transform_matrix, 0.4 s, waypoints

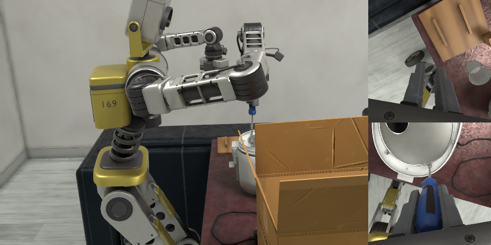R 365 -67 326, -2 3 -100, 39 -92 -4, 24. L 290 390 243, -1 0 -100, 69 -73 0, 15. Base. Camera 128 -1618 817, 1 94 -33, 100 -4 -7
right matrix: 0.921 0.389 -0.021 0.365 0.390 -0.920 0.033 -0.067 -0.007 -0.039 -0.999 0.326; gripper: 0.024
left matrix: 0.726 0.688 -0.007 0.290 0.688 -0.726 -0.001 0.390 -0.006 -0.004 -1.000 0.243; gripper: 0.015
base: 0.000 0.000 0.000

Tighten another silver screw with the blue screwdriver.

right matrix: 0.631 0.775 -0.026 0.365 0.775 -0.631 0.033 -0.067 0.009 -0.041 -0.999 0.323; gripper: 0.000
